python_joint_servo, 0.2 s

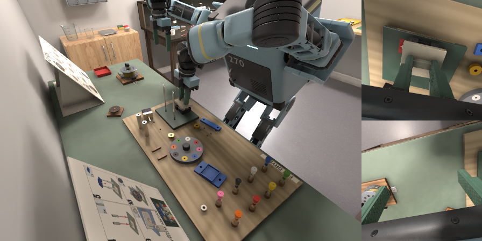R joints 151 70 -95 128 -66 103 -119, 362 -310 231, 0 0 -100, 1 100 0, 110. L joints 146 4 -116 105 107 -57 91, 425 -42 82, 8 -8 -99, 0 100 -8, 27. Torso joints 383. Base. Camera 800 510 522, -42 -65 -64, -83 56 -3
right.servo_j([2.634, 1.218, -1.653, 2.230, -1.144, 1.799, -2.078])
right.gripper.move(0.110)
left.servo_j([2.541, 0.074, -2.033, 1.829, 1.874, -1.000, 1.590])
left.gripper.move(0.027)
torso.move(0.383)
base.move(0.000, 0.000, 0.000)

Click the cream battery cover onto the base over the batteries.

left.servo_j([2.524, 0.074, -2.041, 1.829, 1.864, -0.994, 1.583])
left.gripper.move(0.000)
